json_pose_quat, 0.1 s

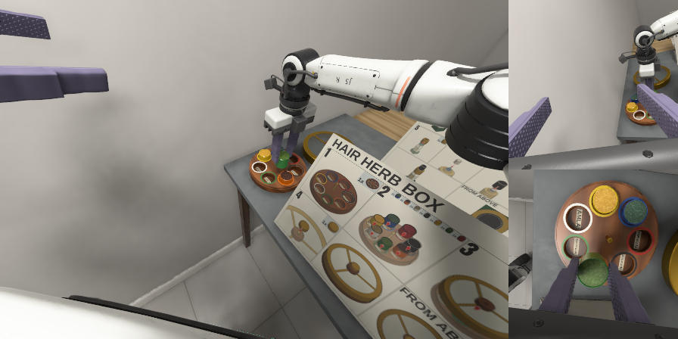R 577 4 123, 4 4 -100, 65 -76 0, 42. L 360 294 449, 88 -38 -29, -45 -85 -25, 128. Base. Camera 148 14 518, 66 12 -74, 18 -98 0
{"right": {"position": [0.577, 0.004, 0.123], "rotation": [0.011, -0.938, -0.345, -0.028], "gripper": 0.042}, "left": {"position": [0.360, 0.294, 0.449], "rotation": [0.042, 0.758, -0.266, 0.594], "gripper": 0.128}, "base": [0.000, 0.000, 0.000]}

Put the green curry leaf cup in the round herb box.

{"right": {"position": [0.564, 0.037, 0.093], "rotation": [0.010, -0.928, -0.370, -0.032], "gripper": 0.032}, "left": {"rotation": [0.043, 0.758, -0.266, 0.594]}}
